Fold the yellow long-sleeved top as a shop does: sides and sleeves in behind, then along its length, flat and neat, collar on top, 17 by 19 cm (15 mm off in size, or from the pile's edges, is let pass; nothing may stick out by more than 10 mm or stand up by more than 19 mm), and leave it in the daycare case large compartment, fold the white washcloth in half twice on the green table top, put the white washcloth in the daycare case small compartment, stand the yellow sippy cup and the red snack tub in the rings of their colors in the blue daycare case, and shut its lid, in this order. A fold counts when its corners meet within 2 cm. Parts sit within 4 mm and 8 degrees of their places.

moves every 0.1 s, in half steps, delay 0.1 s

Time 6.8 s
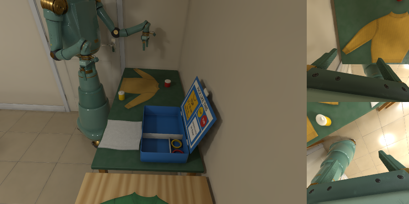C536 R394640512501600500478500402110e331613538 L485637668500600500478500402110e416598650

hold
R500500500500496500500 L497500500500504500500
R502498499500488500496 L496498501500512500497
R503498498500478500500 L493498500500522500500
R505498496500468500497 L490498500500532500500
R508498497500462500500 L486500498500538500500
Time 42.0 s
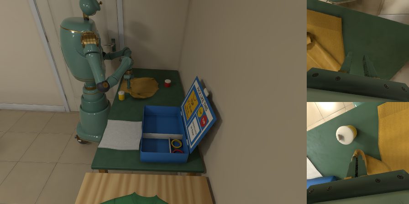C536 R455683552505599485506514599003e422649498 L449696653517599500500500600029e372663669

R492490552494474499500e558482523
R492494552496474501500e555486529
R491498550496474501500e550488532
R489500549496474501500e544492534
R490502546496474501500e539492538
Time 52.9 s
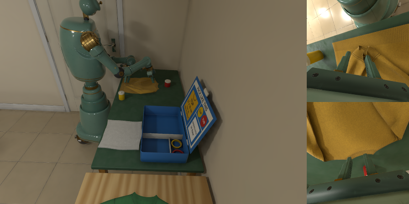C536 R509694604534594501506497600032e435653557 L443700600481591463543541580040e387659646

L500498503
R498498501 L499494511504496499500
R498498504 L500488523509492498496e496504508
R496498511 L500486536516486498500e492506509
R495500516 L500484546519482498500e491506512
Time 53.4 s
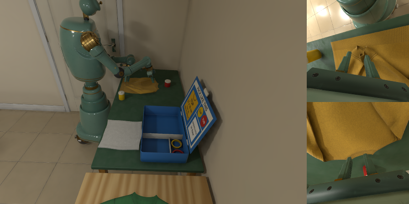C536 R509694605534594501506497600032e435653557 L443698604484593468538536585036e386660648

R495500524499498498500 L498490550519482498500e487506513
R494500532496496495500 L496498551515482496500e481508512
R493500540495496496500 L492502549514484495500e477510515
R492500549495498496500 L491502550512484496496
R494502555496498495500 L491502550513484497500
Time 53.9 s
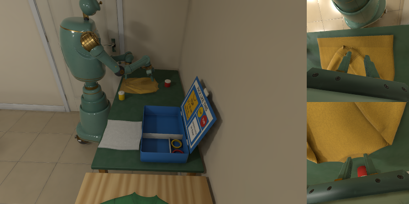C536 R507694614536593499504500600032e435650564 L442697617492597478525523594035e380662652

R495502559496496495500 L489504549513484497500
R493504560496496495500 L490504546512484496500
R493504560496496495500 L488504544512484496500
R491508557496496495500 L487504543512484496500
R493508550496496495500 L489506539512484496500
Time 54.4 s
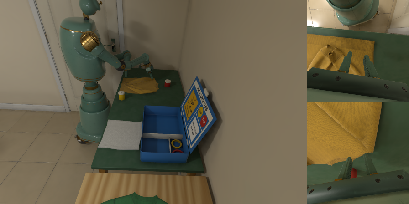C536 R506696629540592497501503600032e435643577 L439698629498599488511512599032e375664658

R493512540 L490512533510486497497
R493520533500498497500 L491518527509488498500
R494530528 L494526522506490501500
R496534521 L495534516503492500500
R497530515 L496530511
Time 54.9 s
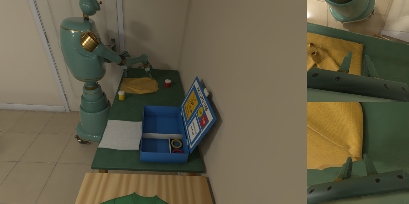C536 R505702638542591496499504600032e436635586 L438704636500600494501506600029e369665657

R496522508500500500500 L495522506502498499500
R498510504 L498510504
L498504501
R498500501
hold
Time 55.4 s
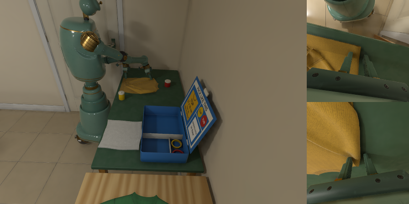C536 R504705639542591496499505600032e437631589 L437707637500600495500505600029e367666655

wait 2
L500500500
R502502499 L500502500
R502504499 L499504498
R502504499 L499506498
R502504499 L500506500
L502504499
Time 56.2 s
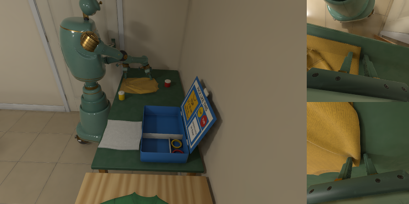C536 R504705639542591496499505600032e438628590 L437708637500600495500505600029e367666654

L502504499
L502506499
R500506500
L500504500
R500506497500500500495 L500504497500500500495
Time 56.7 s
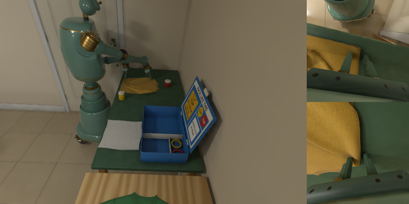C536 R505705639542591496499505600032e439626591 L437708637500600495500505600029e367666654

R501506494
R500506493500500500494 L501504494500500500495
R500504493 L501504494
R500506493501500502492 L501504494500500500493
R498506491 L500504493
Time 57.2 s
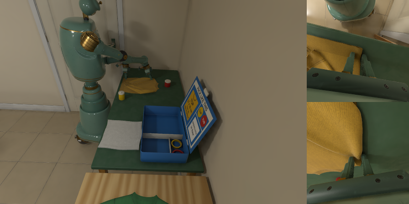C536 R505705638542590496499505600014e437631588 L437708636500600495500505600013e367666653

R498506491500500500496 L499504496501500502497
R500506490 L498504494
R500506493500500500497 L499504496500500500497
R500508490 L500504493
R500508490 L498506494
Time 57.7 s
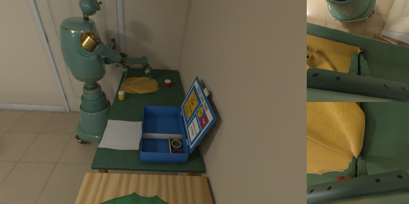C536 R505705637543590496499505600005e436635586 L437708635501600495499505600004e367666653

R500506490 L500504493
R498506491
hold
hold
R499508496 L499506498
